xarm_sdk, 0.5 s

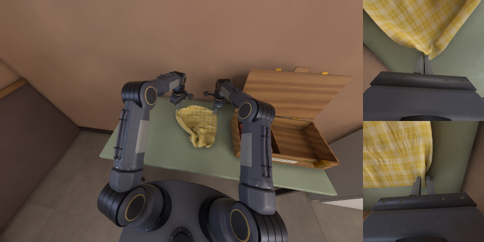R 665 -133 13, 0 0 -100, 100 -1 0, 13. L 627 119 54, 0 0 -100, -85 53 0, 2. Base. Camera 48 12 651, 61 9 -79, 15 -99 0
right.set_servo_cartesian([664.9, -133.0, 13.3, 179.7, 0.0, 89.6])
right.set_gripper_position(98)
left.set_servo_cartesian([626.6, 118.5, 53.7, -180.0, 0.1, -122.1])
left.set_gripper_position(18)
base.move(0.0, 0.0, 0.0)

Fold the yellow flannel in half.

right.set_servo_cartesian([660.9, -132.7, 10.4, 179.7, -0.1, 89.6])
right.set_gripper_position(48)
left.set_servo_cartesian([626.8, 118.3, 53.6, -180.0, 0.1, -122.2])
left.set_gripper_position(38)
base.move(0.0, -0.2, 0.0)
